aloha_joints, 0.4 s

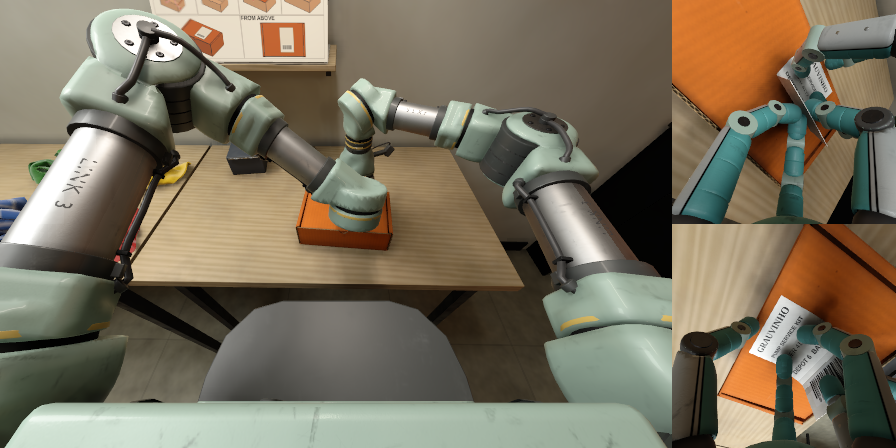R joints 93 15 -91 79 -124 108 34, 565 -50 92, 4 0 -100, -100 9 -4, 39, tips 0 -36 149, 19 12 145, -20 12 146. L joints 111 2 -118 118 -148 87 96, 493 -45 100, 64 -6 -77, 77 -7 64, 21, tips 0 29 143, 5 13 140, -4 13 141. Torso joints 268. Base. Head 0 50. Camera 102 -1 519, 64 0 -77, 0 -100 0
[1.939, 0.030, -2.056, 2.065, -2.588, 1.519, 1.683, 0.15, 0.000, 0.029, 0.143, 0.005, 0.013, 0.140, -0.004, 0.013, 0.141, 1.619, 0.268, -1.594, 1.373, -2.164, 1.883, 0.594, 0.27, 0.000, -0.036, 0.149, 0.019, 0.012, 0.145, -0.020, 0.012, 0.146, 0.268, 0.000, 0.000, 0.000, 0.000, 0.873]

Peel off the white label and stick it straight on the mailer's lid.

[1.938, 0.029, -2.056, 2.062, -2.589, 1.519, 1.682, 0.26, 0.000, 0.009, 0.138, -0.029, 0.017, 0.110, 0.032, 0.019, 0.108, 1.599, 0.269, -1.601, 1.381, -2.167, 1.876, 0.603, 0.44, 0.000, -0.025, 0.147, 0.037, 0.026, 0.150, -0.036, 0.026, 0.150, 0.268, 0.000, 0.000, 0.000, -0.003, 0.873]
